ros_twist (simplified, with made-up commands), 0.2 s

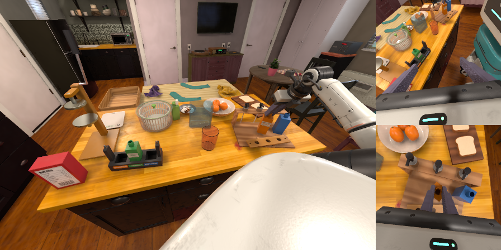R 246 -752 150, 34 -28 -90, -64 -77 0, 21. L 368 136 340, 2 -75 -66, -100 0 -3, 128. Base. Head -42 40. Camera 133 -58 531, 57 -52 -64, -67 -74 0

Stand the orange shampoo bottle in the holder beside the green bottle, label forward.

right_twist: {linear: {x: 0.041, y: 0.131, z: 0.141}, angular: {x: 0.01, y: 0.00, z: 0.14}}
right_gripper: {position: 0.014}
left_twist: {linear: {x: 0.000, y: 0.000, z: 0.000}, angular: {x: 0.00, y: 0.00, z: 0.00}}
left_gripper: {position: 0.128}
cmd_vel: {linear: {x: 0.000, y: 0.000}, angular: {z: 0.00}}
head: {pan: 0.00, tilt: 0.00}
